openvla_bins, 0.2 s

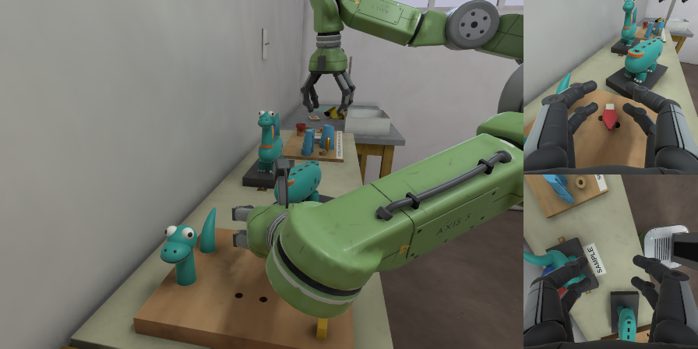R 175 -181 887, 7 89 44, 85 18 -49, 64, tips 18 -40 146, 18 40 147, -18 40 147, -18 -40 146. L 11 73 526, -16 2 99, 99 -4 16, 39, tips 18 28 147, 18 -28 147, -18 -27 146, -18 27 146. Base. Camera 299, 1 -95 -33

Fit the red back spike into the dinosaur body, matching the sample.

128 128 128 128 128 128 128 128 128 128 128 128 128 128 128 128 128 128 128 128 135 130 128 130 128 80 128 128 128 128 128 128 128 128 128 128 128 128 128 128 128
